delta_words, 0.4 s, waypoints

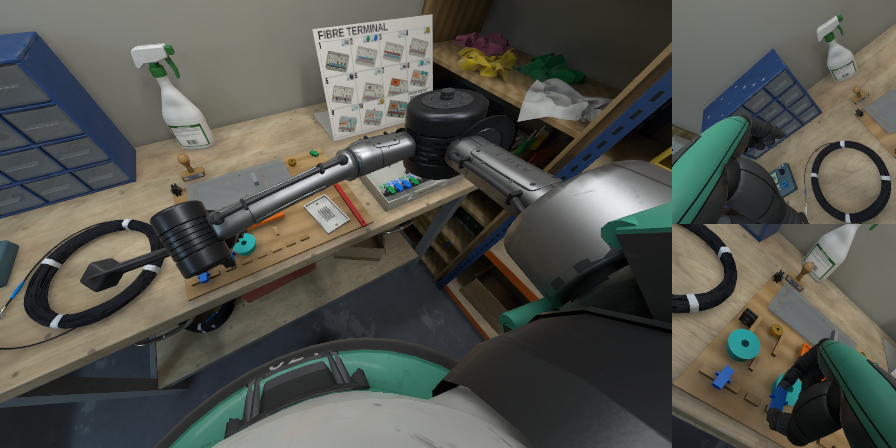R -205 399 206, 1 100 -1, -46 1 89, 10, tips 15 28 124, 15 63 125, 7 44 64, -10 41 57, -22 41 51. L -462 63 133, 1 100 0, 45 0 -89, 96, tips 15 12 123, 21 -106 124, 4 -106 125, -13 -107 122, -28 -104 102. Base. Head -18 52. Camera 1365, 1 82 57, 100 -2 0

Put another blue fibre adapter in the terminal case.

R right 82 up 9 away 47 tipaway 2 tipright 2 close 10t501514496i502486496m500501499r500502499l500500500 L right 1 tipaway 0 B500500500
